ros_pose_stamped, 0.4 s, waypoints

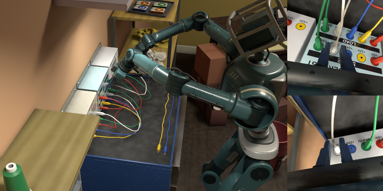R 653 -294 81, 59 -2 -81, 1 100 -2, 21. L 677 -41 133, 57 -7 -82, 1 100 -8, 23. Base. Camera 320 1377 1082, 11 -81 -57, -99 -15 3
right_pose: {position: {x: 0.6533, y: -0.2943, z: 0.0815}, orientation: {x: 0.001, y: 0.951, z: -0.009, w: 0.310}}
right_gripper: {position: 0.0205}
left_pose: {position: {x: 0.6766, y: -0.0409, z: 0.1332}, orientation: {x: -0.008, y: 0.954, z: -0.037, w: 0.297}}
left_gripper: {position: 0.0227}
base: {forward: 0.0000, left: 0.0000, turn_left: 0.000}

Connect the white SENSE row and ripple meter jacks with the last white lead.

right_pose: {position: {x: 0.6711, y: -0.2944, z: 0.0921}, orientation: {x: 0.002, y: 0.950, z: -0.009, w: 0.312}}
left_pose: {position: {x: 0.6758, y: -0.0414, z: 0.1331}, orientation: {x: -0.008, y: 0.954, z: -0.037, w: 0.297}}
base: {forward: -0.0004, left: 0.0000, turn_left: -0.001}
